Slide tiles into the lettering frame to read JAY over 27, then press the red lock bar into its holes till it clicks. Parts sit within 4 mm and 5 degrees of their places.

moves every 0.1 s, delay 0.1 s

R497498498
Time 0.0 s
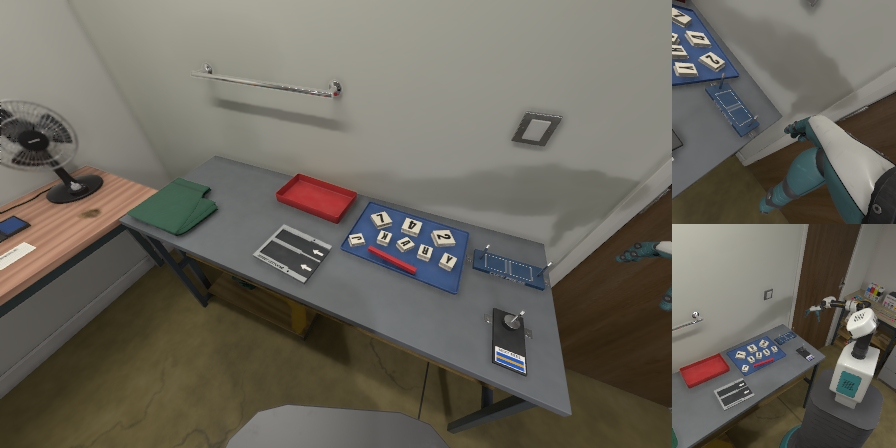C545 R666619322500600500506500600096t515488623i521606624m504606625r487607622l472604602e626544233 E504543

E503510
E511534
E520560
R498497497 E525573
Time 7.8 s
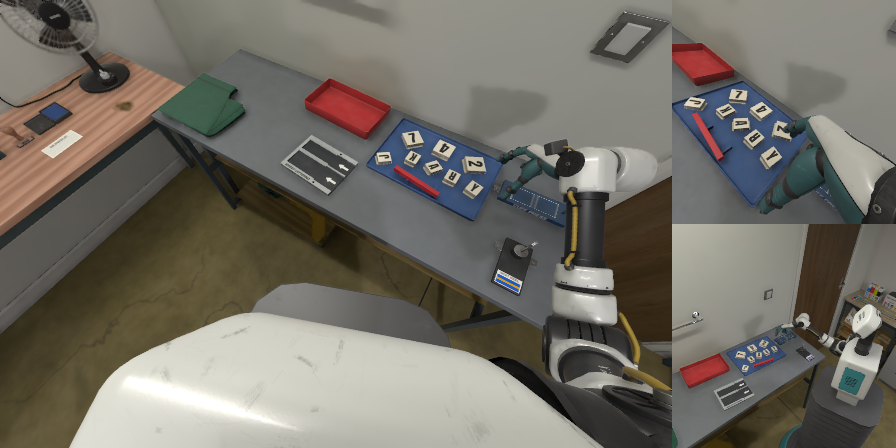C563 R606631349467594509524499597096t515488623i524605624m506606625r490540566l478540560e592610249 E510562

R495499504499500500500 B522537559
B523540564
B523541565
R501498497 B521537559
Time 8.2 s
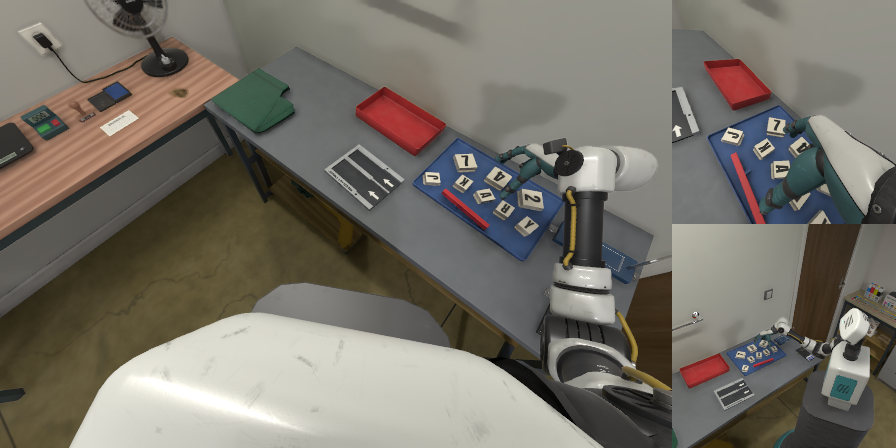C564 R607632347467594508524500597096t515488623i524605624m506606625r490540566l478540560e594610246 E510562

B517529548
B511519532
B505509514
hold
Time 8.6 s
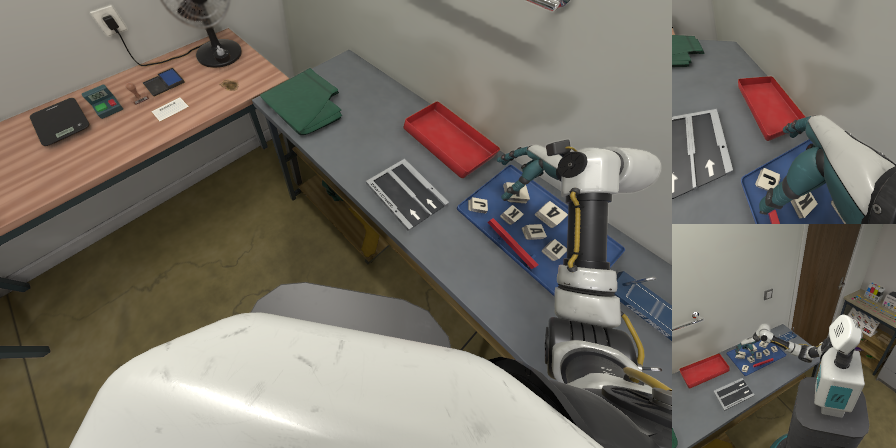C564 R608631347467594508524500597096t515488623i524605624m506606625r490540566l478540560e596609245 E510562

hold
hold
hold
hold
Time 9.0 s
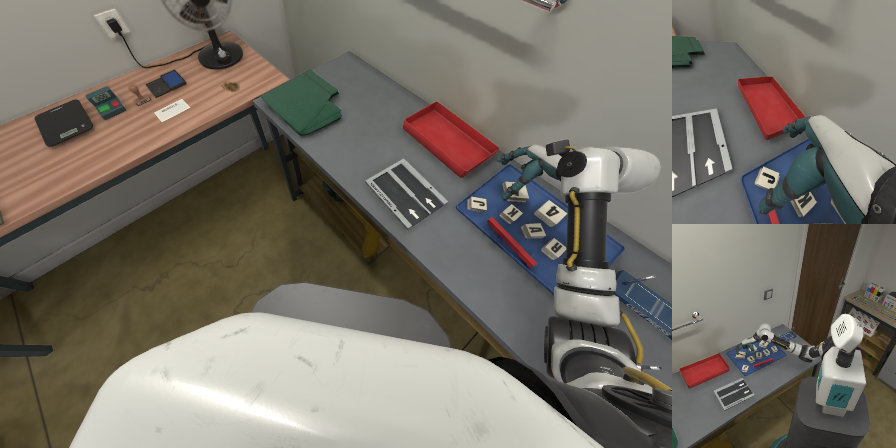C563 R607632348466594508524500597096t515488623i524605624m506606625r490540566l478540560e594610247 E510562

hold
hold
hold
R501512498t500504501i500494501m500495500
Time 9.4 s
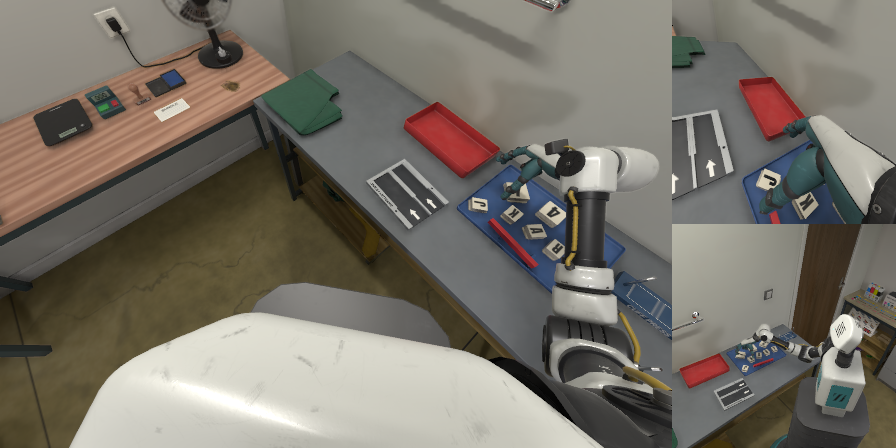C564 R607631348467594508524500597096t515488623i524605624m506606625r490540566l478540560e594610247 E510562

R501527498500499500500t500512501i500485501m500488500
R502542497t500512501i500486501m500488500
R503547497501498499500t500513500i500489500m500488500
R503540497t500512500i500489500m500488500
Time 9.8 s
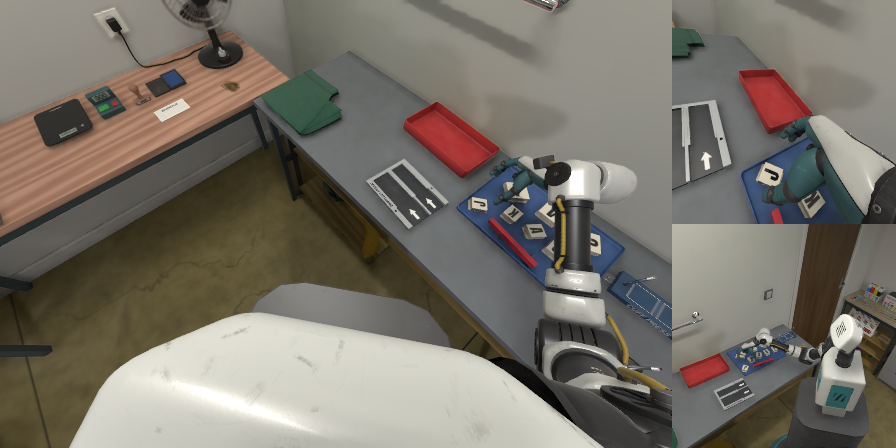C564 R609649347467594508522500598071t515503624i524588626m506591625r490540566l478540560e591613245 E510562

R501527497t500513500i500490500m500488500
R500512498t500506500i500499500m500498500
Rt501519498i499493499m500492499r500500498l501500498
Rt500503500i500497500m500497500r499500500l501500500
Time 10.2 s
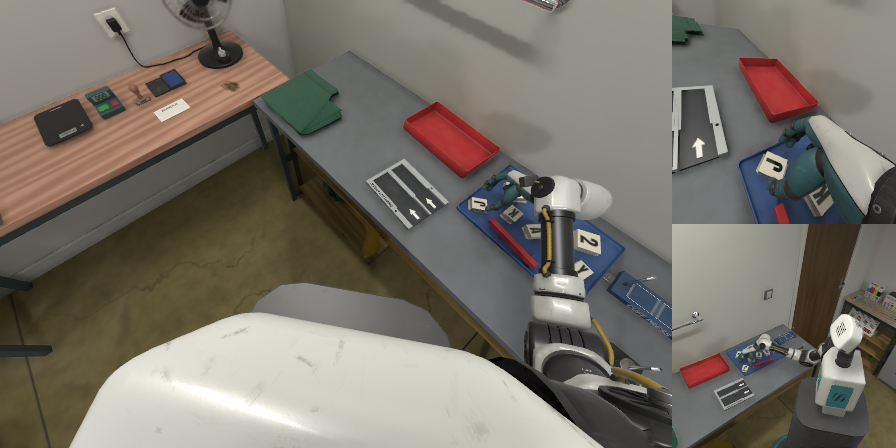C564 R609654346467594508522499598051t515516624i524581626m506583625r490540566l479540559e589614245 E510562

Rt501516497i499489498m500489498r500500498l500500499
Rt499493500i500502500m500500501r500500501l500500501
R499504500t499493501m500502501
R499515500m500504501
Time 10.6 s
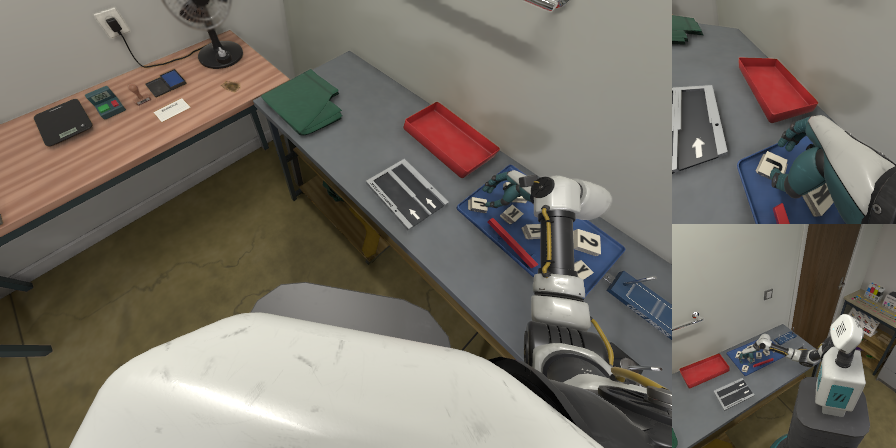C564 R609654347467594508522499598045t515518624i523578625m506578626r490540566l479539559e589614245 E510562

R499522500499499500500
R499523499
R499515500500500500500
R499507499
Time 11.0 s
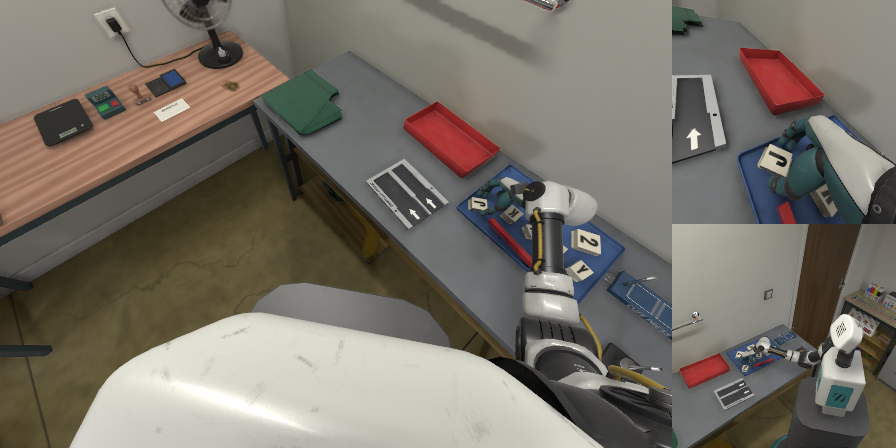C564 R609664347467594507521500598050t515514625i523580625m506580626r490540566l479540560e586615247 E510562

R499500499
hold
hold
Rt500507500i500495500m500495500
hold
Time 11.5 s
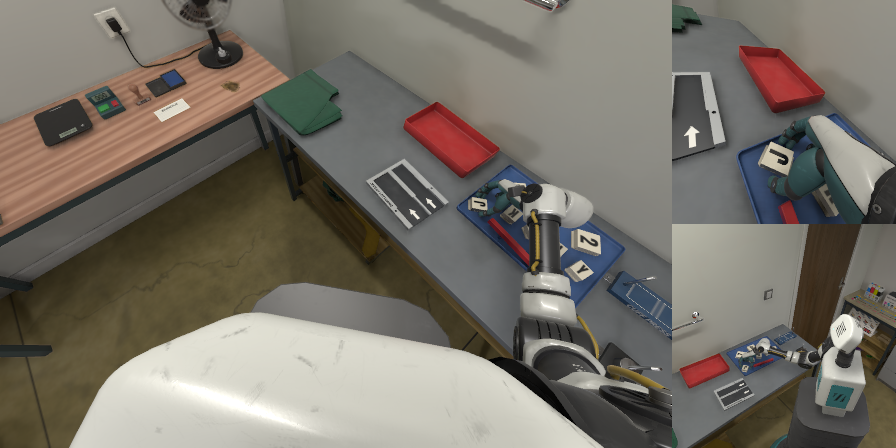C564 R609664347467594507521500598044t515518625i523577625m506577626r490540566l479540560e586615247 E510562

Rt500507500i500495500m500495500
Ri500495500m500495500
Rt501507499i500497500m500496499
Rt502521494i499491498m500491497r500500498l500500498
R499496499t503533488i499486496m500486494r500500497
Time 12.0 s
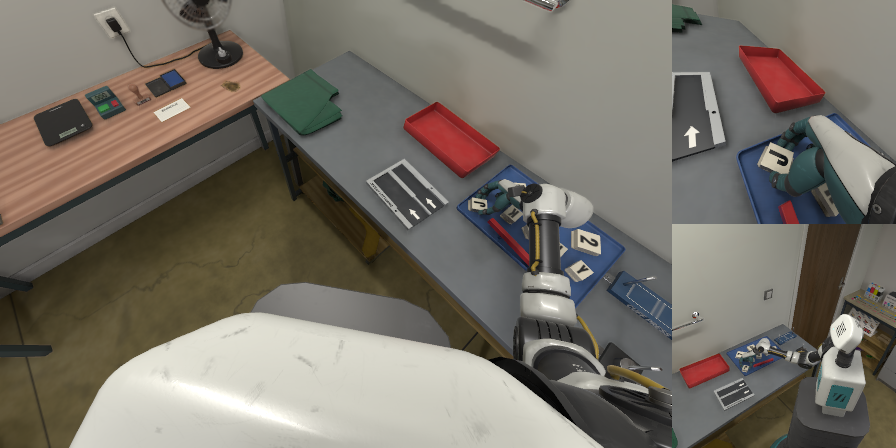C564 R609664347467594507521500598036t515522625i524573625m506573625r490540566l479540560e586615247 E510562

R499487499t502527491i499487497m500488496r500500497l501500497
R499475500t502522493i499488497r500500497
R499463500t502520495i499489498m499489497r500500497l501501498
R499460499499503500500t502518495i499491498m499490497r500500497l500500498
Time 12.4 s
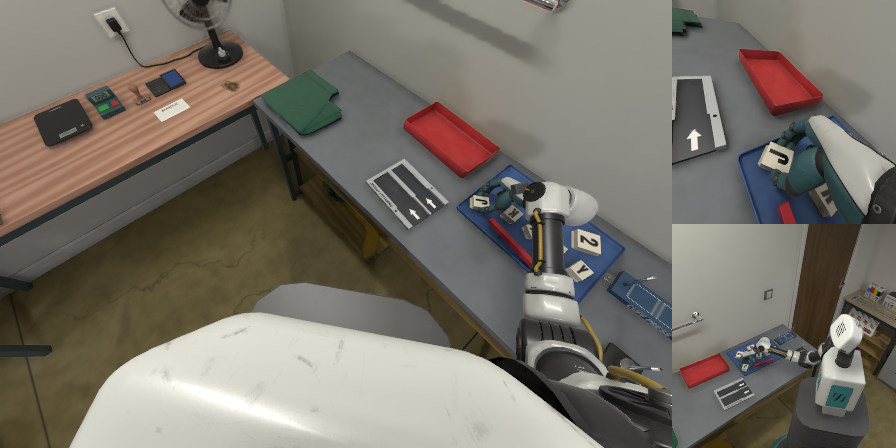C564 R609658347467594507521500598034t515524624i524573625m507573625r490540562l479540556e588614246 E510562

R499471499494516501500t502517496m499491498r500500497l500500498
R499488499489531503500t501515497i499493499m500492498l500500498
R498497500485543504500t501514497m500493498r500501497l500501498
R498499501483548504500l500501498
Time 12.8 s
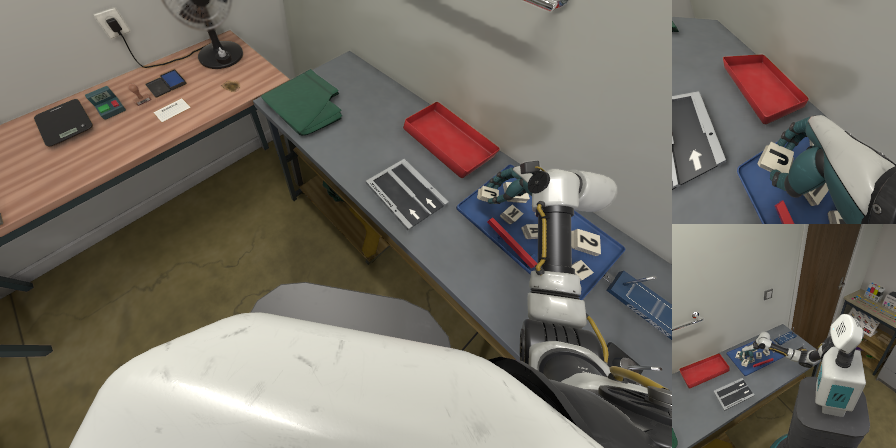C564 R609649346466594507547510588035t515523624i524573625m506573625r490540559l479540554e583616249 E510562

R498498501482550503500l500501498
R498498500481550503500t501514497r500501499
R499498500481551503500
R499499500482551504500
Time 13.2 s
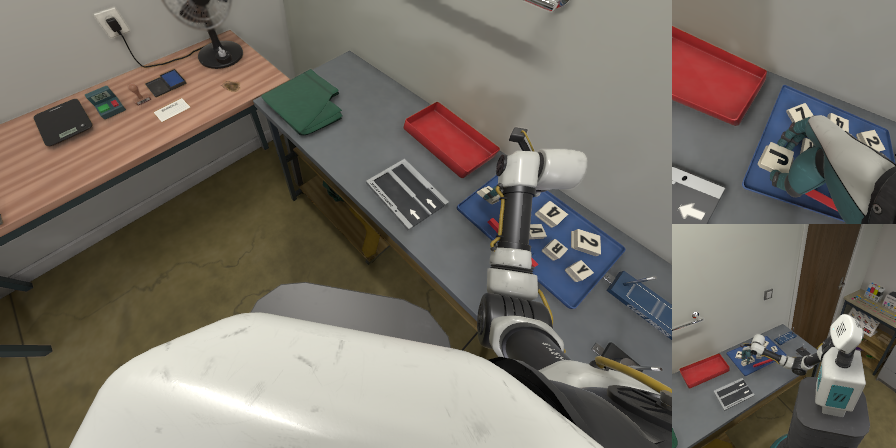C564 R610649346466594507592531525035t515523624i524573625m506573625r490541557l478541551e571616265 E510562

R498499500482550504500r499501499
R498498499482549503500
R498497499484541502500
R498497498488532502500
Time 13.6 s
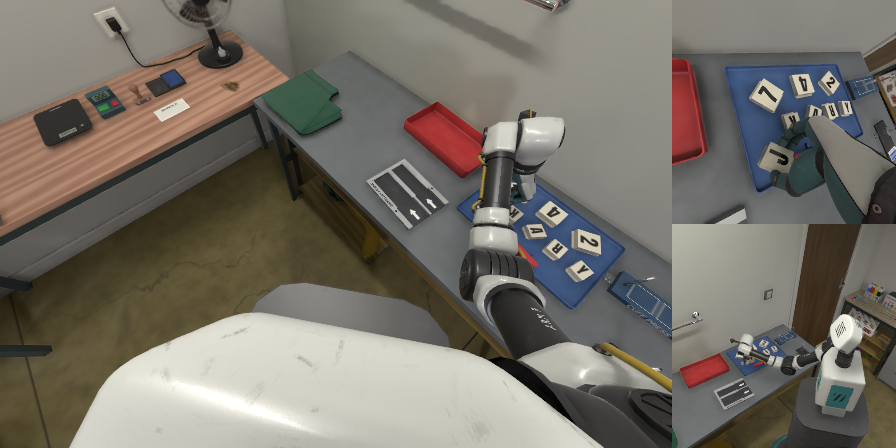C564 R609649346467594508584533457035t515523624i524573625m506573625r490542556l478541551e567605281 E510562

R497497495495519498500
R496498490500510493500
R494499485504505488500
R493498481505506485500
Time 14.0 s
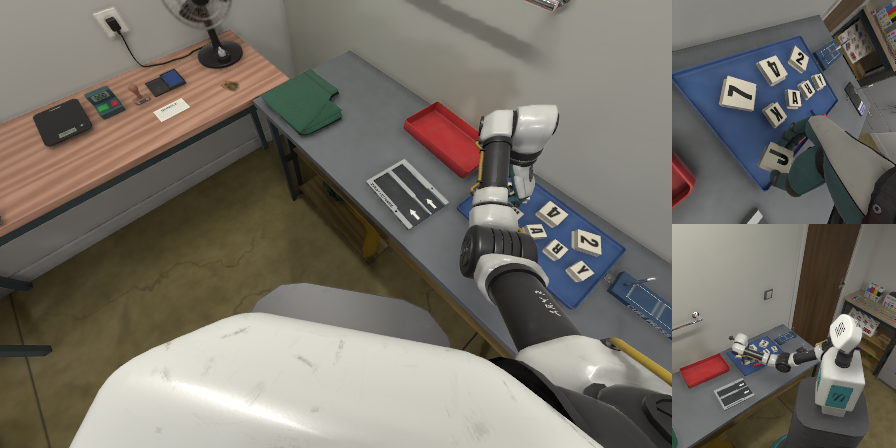C564 R609649343476596511576526441035t515523624i524573625m506573625r490542556l478541551e565606281 E510562

R492498479505507484500
R491498479505508483500
R492499480505508482500
R492499480505509482500
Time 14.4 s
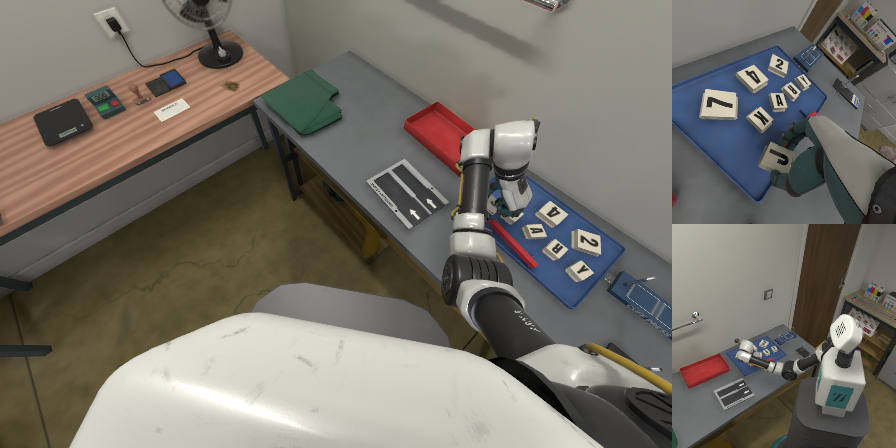C564 R607649336501598520574513434035t515523624i524573625m506573625r490542556l478541551e557616271 E510562

R493499481504509484500
R493498483503508486500
R494499488502506490500
R496499492501504493500
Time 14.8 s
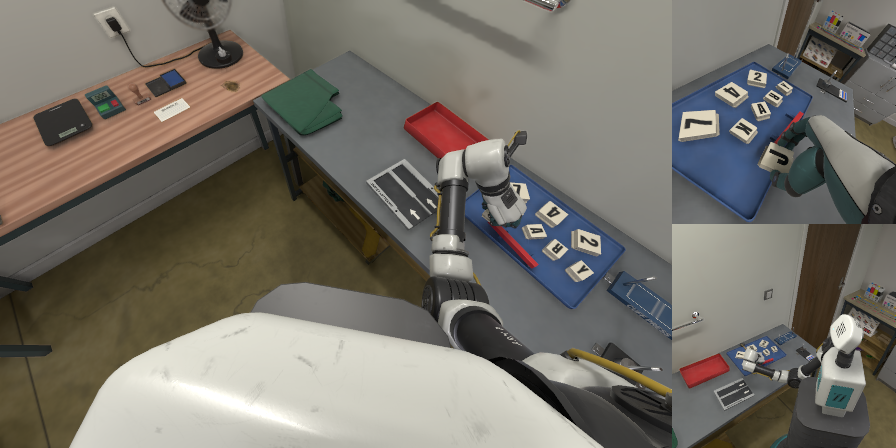C564 R606649330520595523569503427035t515523624i524573625m506573625r490542556l478541551e550621264 E510562

R498499496500502496500
hold
hold
hold
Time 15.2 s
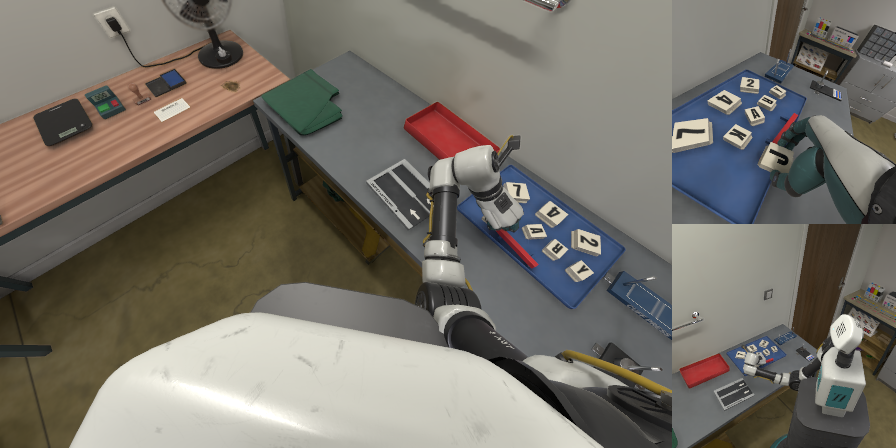C564 R605649329525594523567500426035t515523624i524573625m506573625r490542556l478541551e549621264 E510562

B503506498
B508516494
B513527490
B518537486
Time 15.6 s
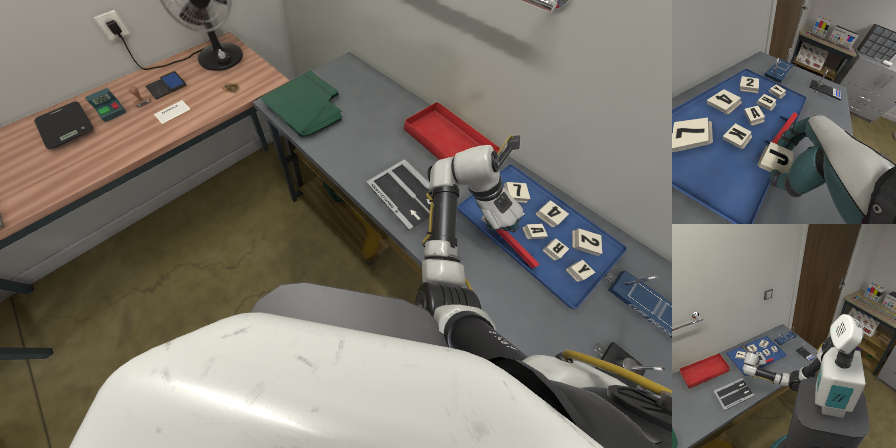C563 R604649329525594523567501426035t515523624i524573625m506573625r490542556l478541551e545621266 E510562

B522546483
B526552480
B528556479
B529558478
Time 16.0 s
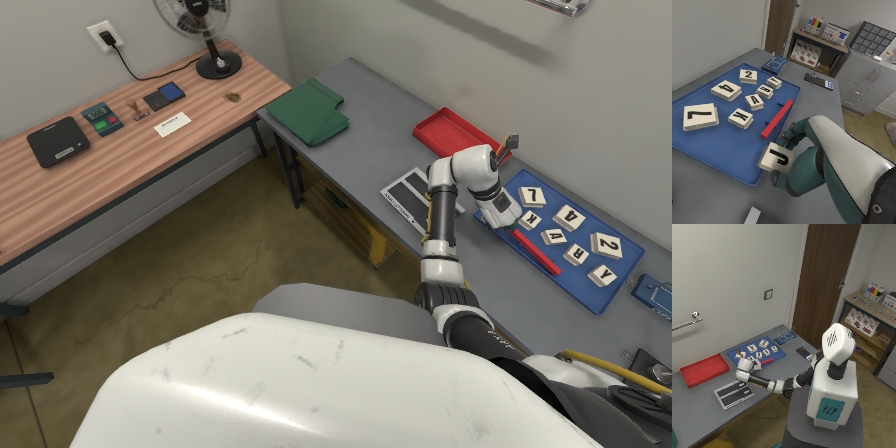C563 R605649329525594523567500426035t515523624i524573625m506573625r490542556l478541551e546621266 E510562

B528557478
B527554479
B524548482
B520542484
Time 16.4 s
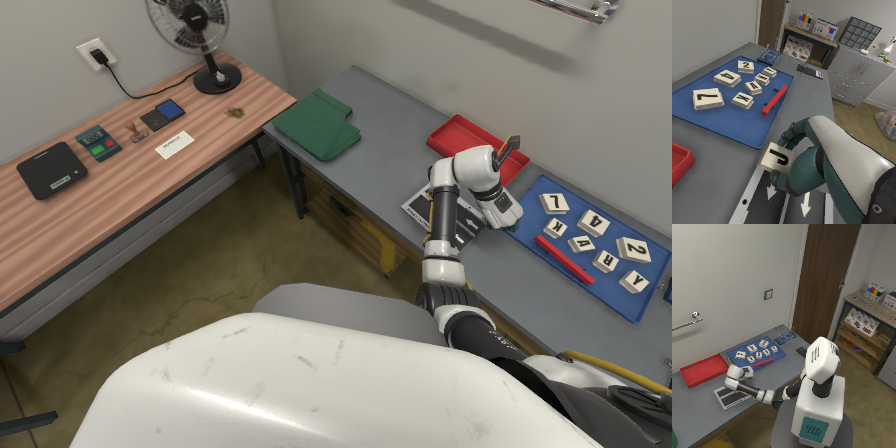C564 R606649329525594523567500426035t515523624i524573625m506573625r490542556l478541551e550621263 E510562

B516533487
B511523491
B505512496
hold
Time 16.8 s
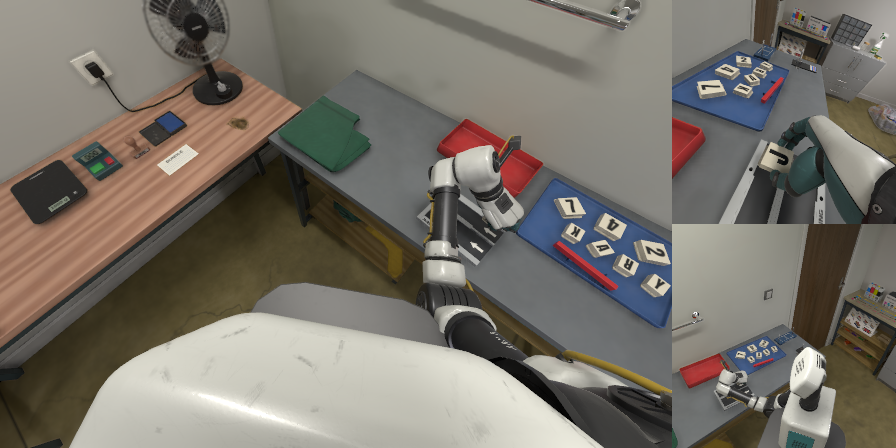C564 R606649328526594523567500426035t515523624i524573625m506573625r490542556l478541551e551621262 E510562

hold
hold
hold
hold
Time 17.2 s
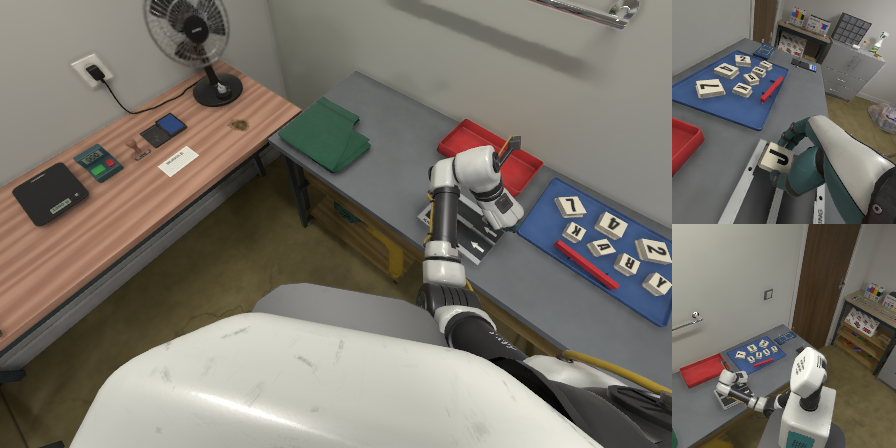C563 R605649329525594523567500426035t515523624i524573625m506573625r490542556l478541551e548621264 E510562

hold
hold
hold
R500500499
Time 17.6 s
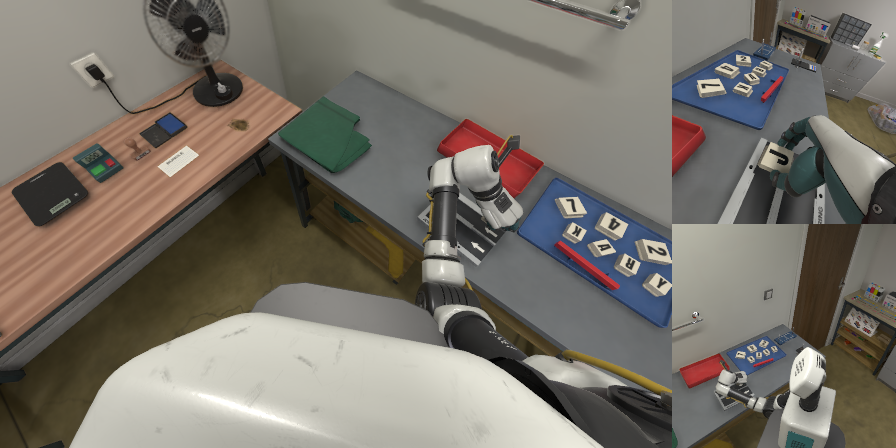C564 R606649329525594523567500426035t515523624i524573625m506573625r490542556l478541551e549621264 E510562

R502507498497498503500
R504516497495497506500
R505521497494497507500
R503522498495498506500
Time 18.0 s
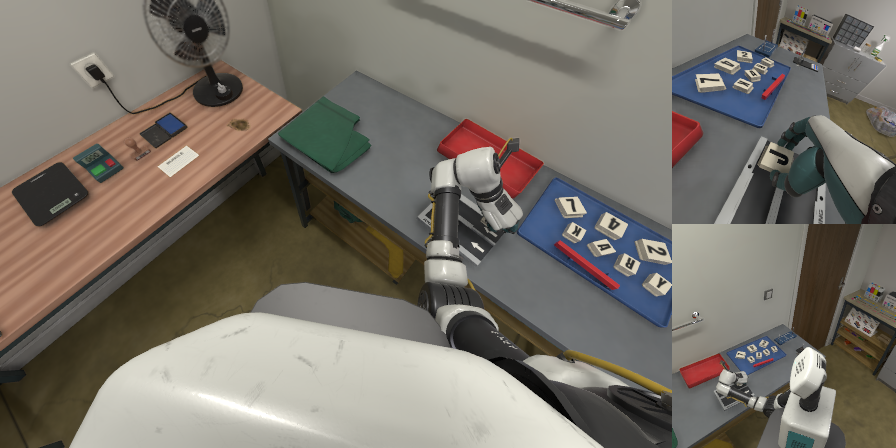C564 R607654328520596519569500427035t515523624i524573625m506573625r490542556l478541551e552621264 E510562

R501516499
R500509500
R499504500
R500503500
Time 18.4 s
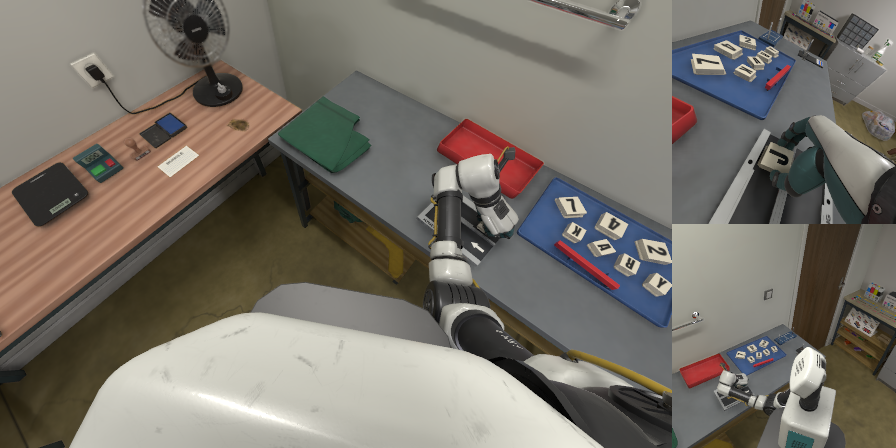C564 R607660328515598516570501428035t515523624i524573625m506573625r490542556l478541551e552620264 E510562

R501501501
R502501501501500498500
R499502500505500494500
R496504498509500491500
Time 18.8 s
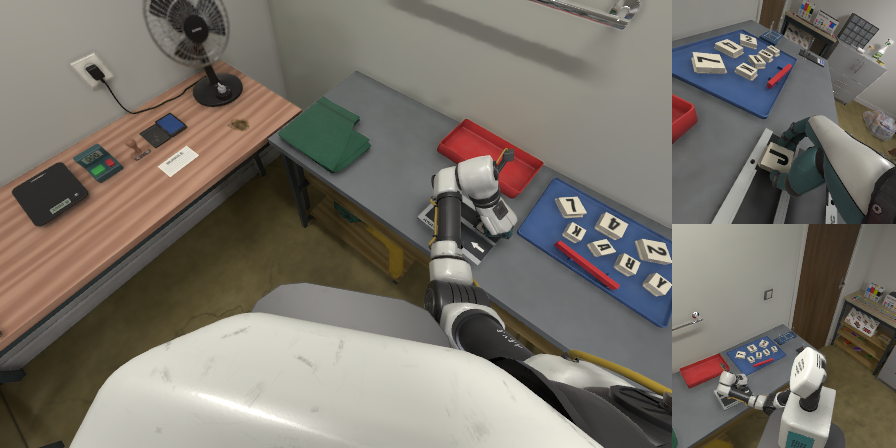C564 R608662328517597517569500428035t515523624i523573625m506573625r490542556l478541551e552621263 E510562

R497503498508500493500
hold
hold
hold
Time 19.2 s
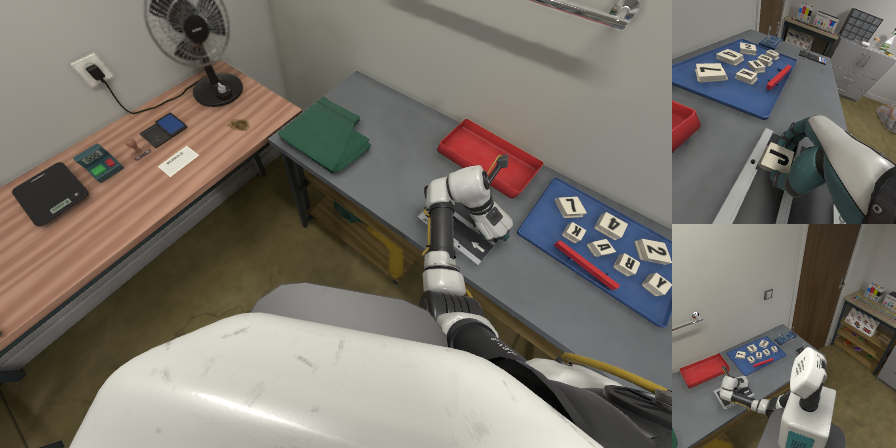C564 R608663328525594525570501428035t515523624i523573625m506573625r490542556l478541551e550623260 E510562

hold
Rt500511498i500495499m500495499r500501500
Rt500504500i500498500m500498500
Rt500499500i500501500m500501500r500499500
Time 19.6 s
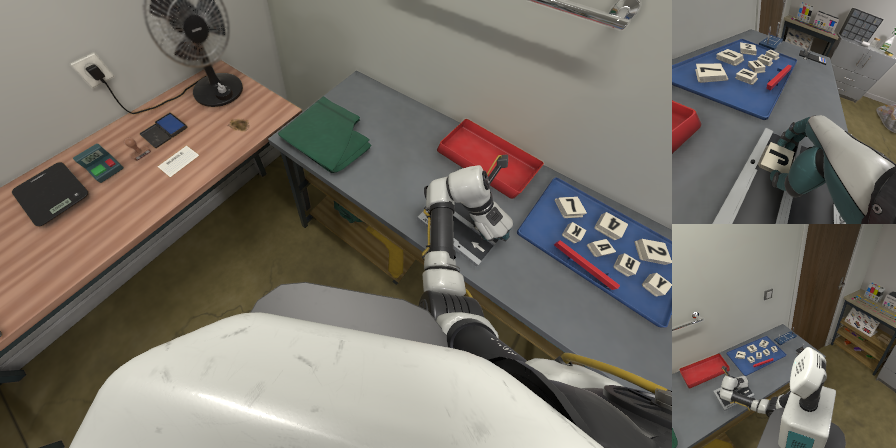C564 R608663328524594525570501428036t514522625i524573625m506573625r490543556l478541551e550623260 E510562

Rt500497500i500504500m500503500r500499500
Rt500496500i500505500m500505500
Rt500493500i500505500m500505500r500500503l500499501
Rt501495500i500502500m500502500r500499504l501498505
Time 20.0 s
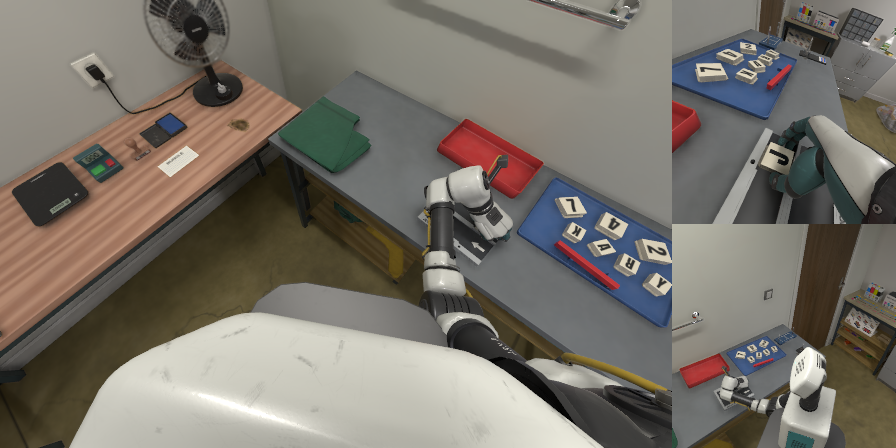C564 R608663328524594525570501428047t514516625i524579625m506579625r490541558l478541552e550623260 E510562

Rt501498500r500499507l500499504
hold
R499498499r500500504l500500502
R498497500
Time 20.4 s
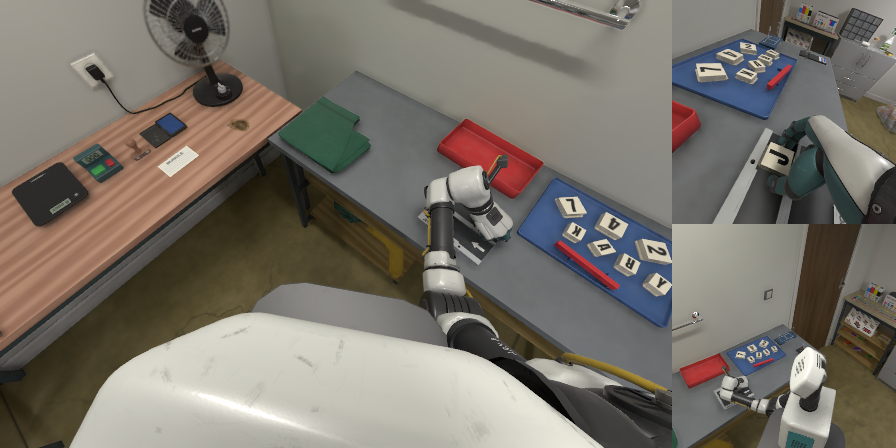C564 R608663328524594525570501428048t515515625i524579625m506578625r490541564l478540556e550623260 E510562

R495496505501500501500r500500502
R491495511503500503500l500500502
R485495517504500504500
R480496521503500503500
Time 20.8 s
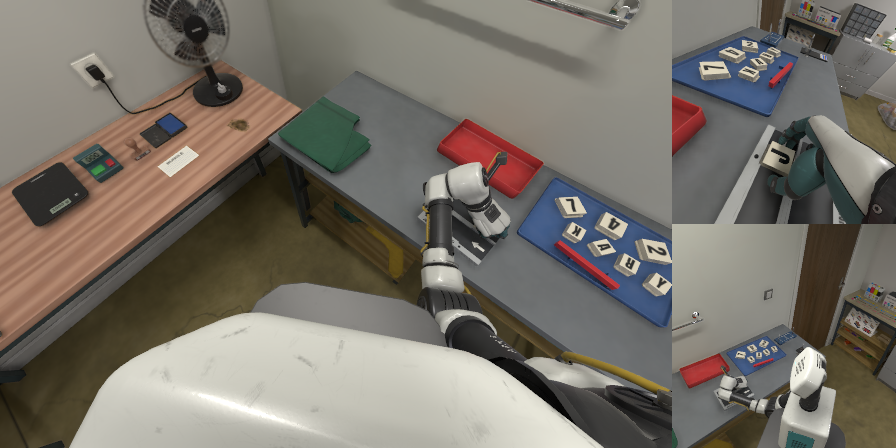C564 R605662332521594527569505428048t515515625i524579625m506578625r490541566l478540558e548622263 E510562

R475498525l501500501
R473498527
R472498527
R473498526501500500500
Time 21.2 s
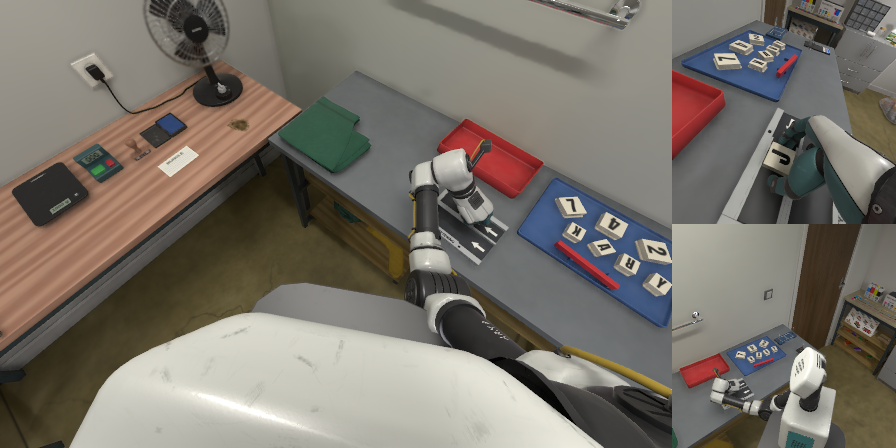C564 R593662344520594528569507428048t515515625i524579625m506578625r490541566l479540559e543617271 E510562

R475499524
R479498520
R485498514
R490498509
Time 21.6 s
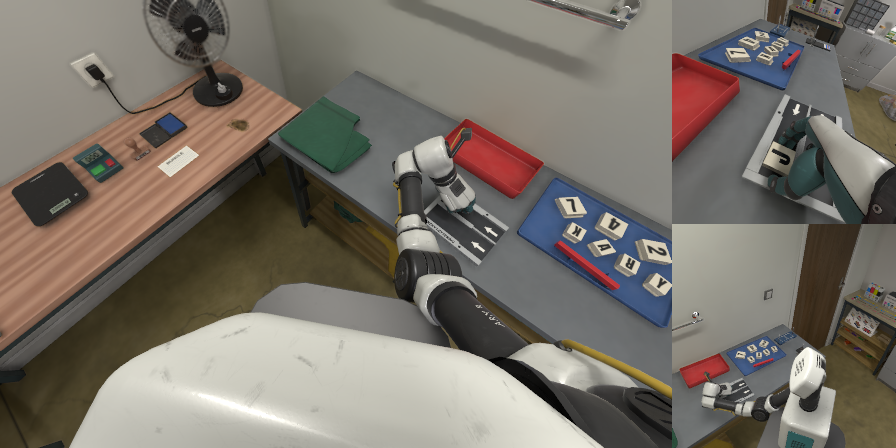C564 R586662351520594529569507428048t515515625i524579625m506578625r490541566l479540559e539612278 E510562

R495498504
hold
hold
R500487498
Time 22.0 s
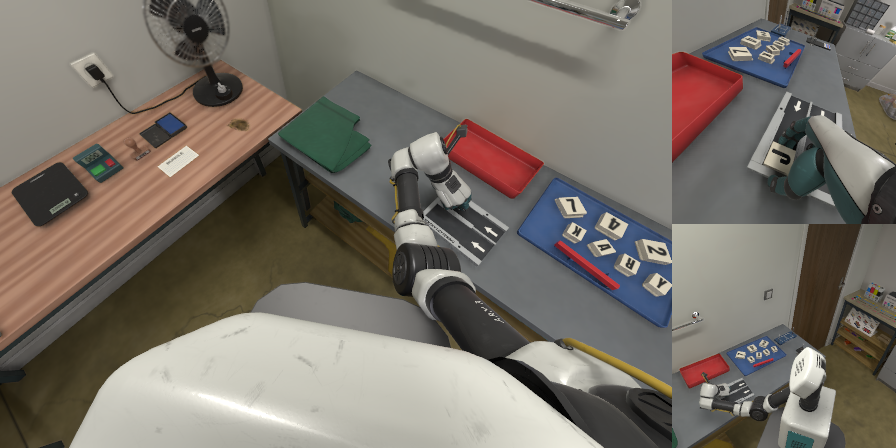C564 R585661352520594529569507428048t515515625i524579625m506579625r490541566l479540559e538611280 E510562

R504475495500499500500
R516468491498495503500
R528470486495490507500
R538478483493486509500
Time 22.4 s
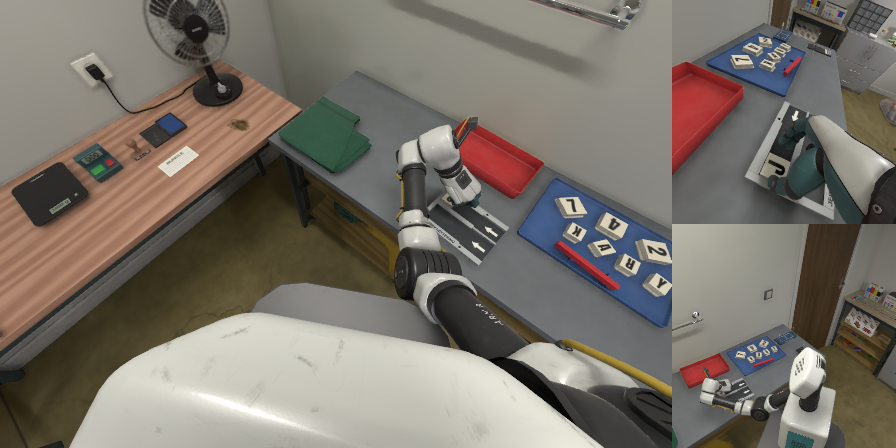C564 R593650348512596527575509434048t515515625i524579625m506578625r490541566l479540559e542613277 E510562

R541488481492484510500
R543494481491484510500
R543496481490484509500
R541497482490484508500
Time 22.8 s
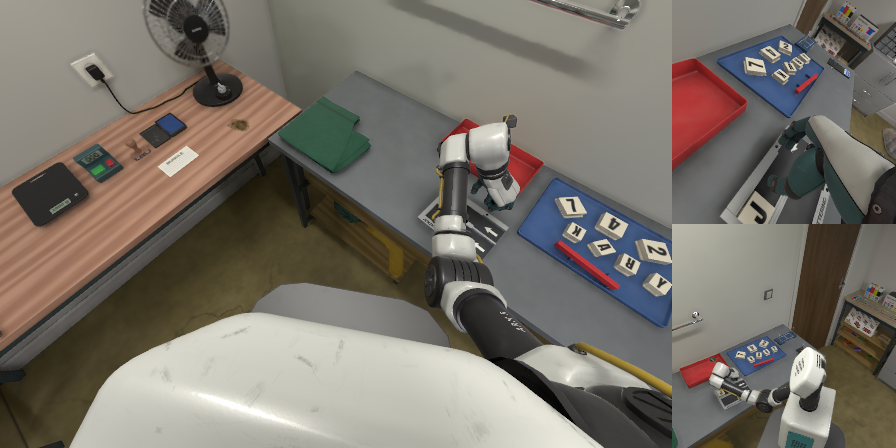C564 R607649342496599517585512449048t515515625i524579625m506578625r490541566l479540559e557614273 E510562

R541498482490484508500
R538497483490485507500
R533498485492485506500
R520498491497475503500
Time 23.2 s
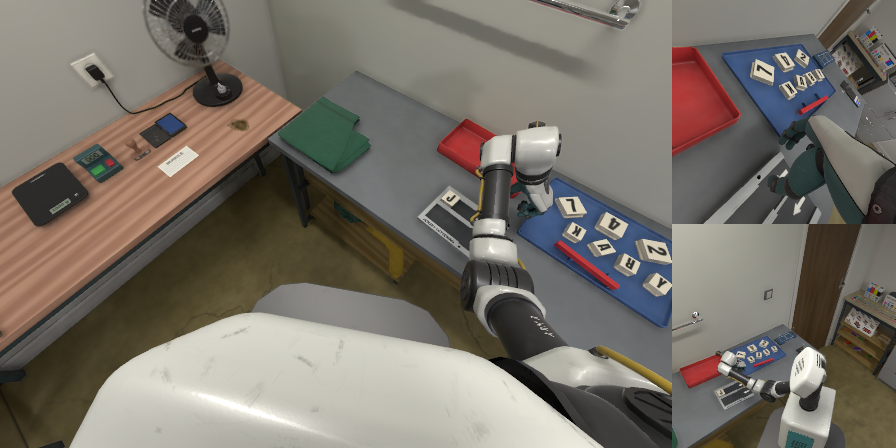C564 R623649334483598500594517470048t515515625i524579625m506578625r490541566l479540559e571612271 E510562

R507498496504464501500
R499498498508455500500
R498498498509451500500
R499498499509449500500
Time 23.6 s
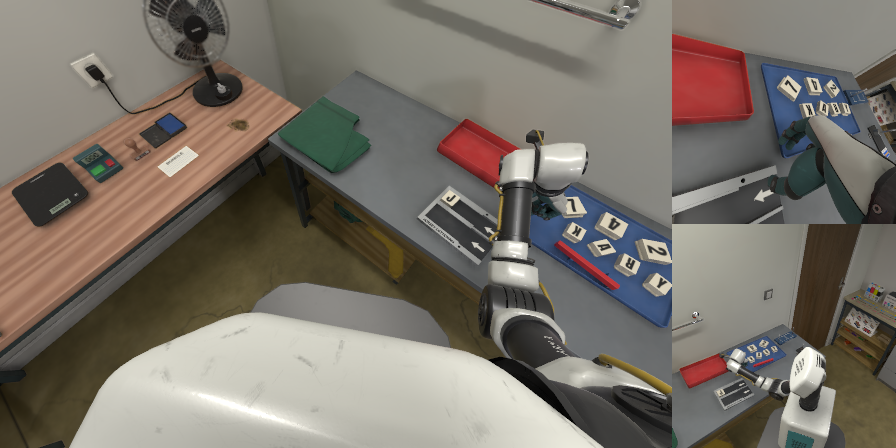C564 R624649334482598499596517523048t515515625i524579625m506578625r490541566l479540559e577617256 E510562

R499498500510449500500
R499498500510449501500
R499498500510449501500
R499498500510449501500
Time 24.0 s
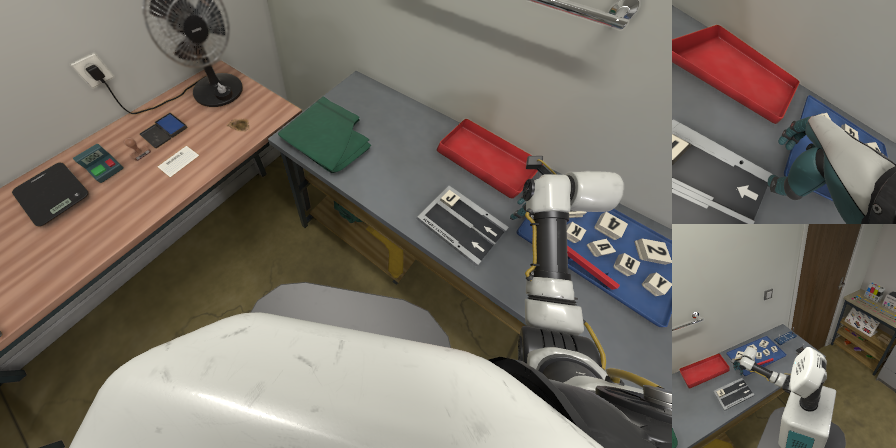C564 R624649334483599498550510586048t515515625i524579625m506578625r490541566l479540559e591614240 E510562

R499498499509451501500
R499498499508458501500
R499497500507467501500
R499498501505481501500
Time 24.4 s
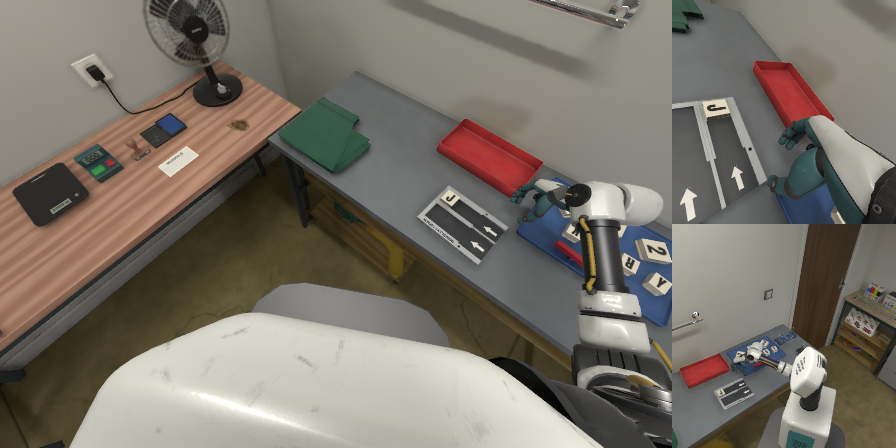C564 R624649334483599499502502600048t515515625i524579625m506578625r490541566l479540559e601605237 E510562

R500498500502492500500
hold
hold
hold
R499498500 B500499500
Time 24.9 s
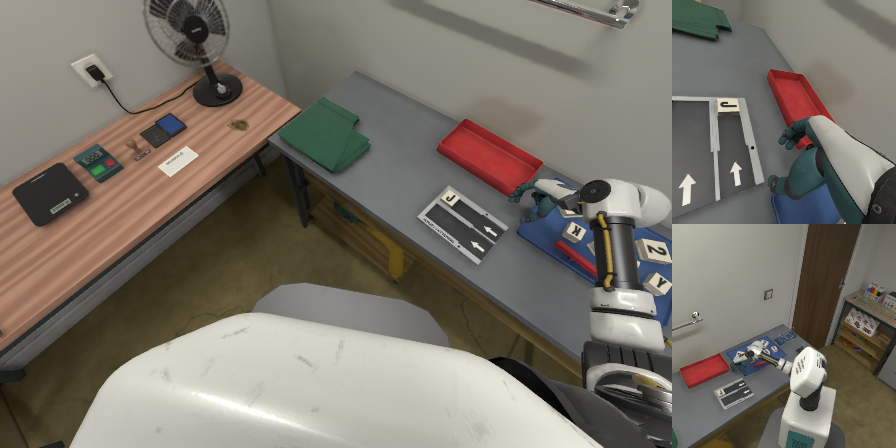C564 R624649334483599499495500600048t515515625i524579625m506578625r490541566l479540559e602604237 E510562

B499496501
B497492503
B494487504
B492483505
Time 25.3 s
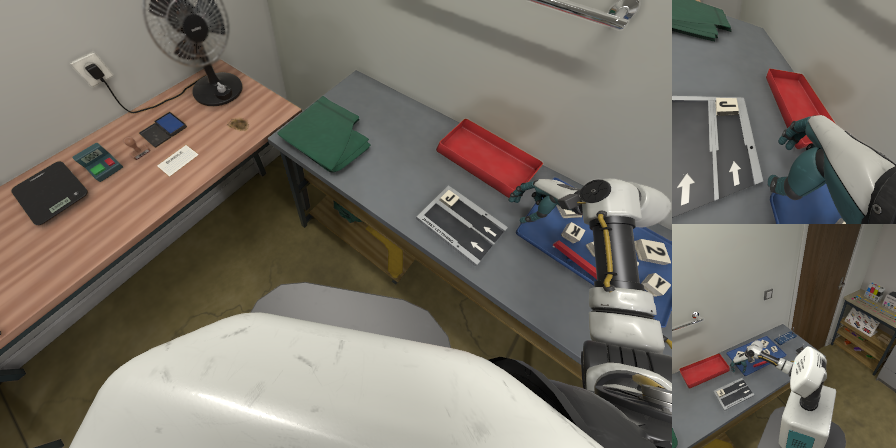C564 R624649334483599499495500600048t515515625i524579625m506578625r490541566l479540559e604604236 E510562

B491479506
B490475507
B489471508
B487467509
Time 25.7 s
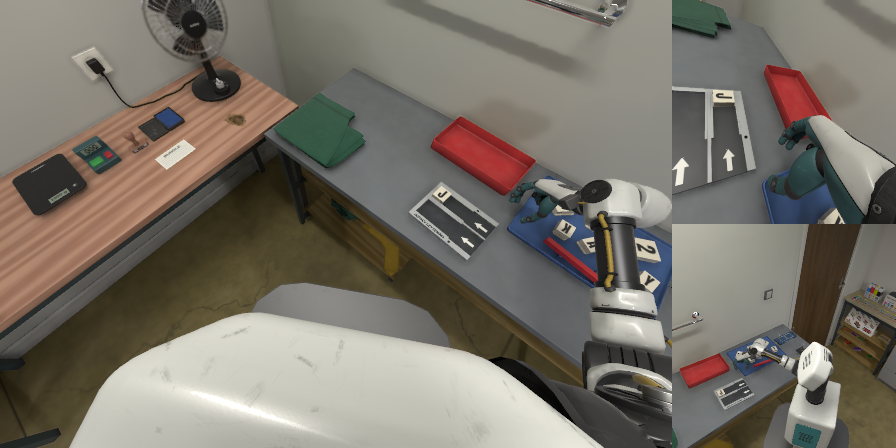C564 R624649334483599499495500600048t515515625i524579625m506578625r490541566l479540559e603604237 E510562

B486465510
B485463511
B484461511
B484459511
